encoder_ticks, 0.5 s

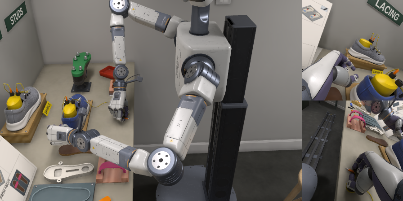R joints 112 18 -147 121 -13 -6 125, 369 -7 -4, -20 8 -98, 36 93 0, 7, tips 17 31 106, 18 63 108, 6 43 74, -10 40 66, -21 39 60. L joints 41 55 -56 99 47 -9 83, 633 164 96, 28 -87 -41, -96 -23 -17, 4, tips 15 -33 124, 16 -60 125, 7 -43 74, -10 -40 66, -21 -39 60. Torso joints 632. Base. Camera 272 1180 870, -2 -84 -54, -100 3 -1
3319,2251,380,3420,1901,1977,3467,7,17,31,106,18,63,108,6,43,74,-10,40,66,-21,39,60,2512,2673,1406,3175,2587,1950,2987,4,15,-33,124,16,-60,125,7,-43,74,-10,-40,66,-21,-39,60,632,0,0,2048

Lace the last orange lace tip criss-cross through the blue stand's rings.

3321,2245,377,3420,1903,1971,3468,0,17,36,106,18,56,108,6,43,74,-10,40,67,-21,39,60,2513,2673,1406,3175,2587,1949,2987,4,15,-33,124,16,-60,125,7,-43,74,-10,-40,66,-21,-39,60,632,0,0,2048
